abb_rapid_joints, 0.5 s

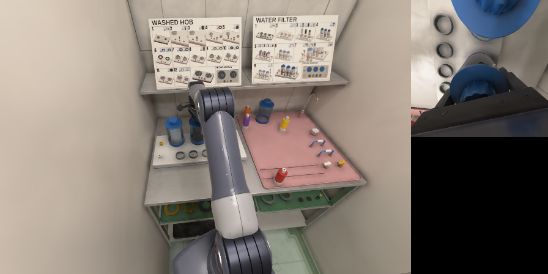R joints 13 58 47 0 75 -109, 655 -137 141, 0 1 -100, 99 10 0, 92. Torso joints 509. Base. Camera 15 118 738, 64 -30 -70, -43 -90 0
MoveAbsJ [13.1,58.2,46.9,0.3,74.9,-109.0], vmax, fine, tool0;
g_MoveTo 91.8;
Set_torso [509.0];
Set_base [0.0,0.0,0.0];

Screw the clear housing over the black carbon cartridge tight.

MoveAbsJ [12.9,58.4,46.8,-0.3,74.9,-49.3], vmax, fine, tool0;
g_MoveTo 83.8;
Set_base [0.1,0.0,0.0];
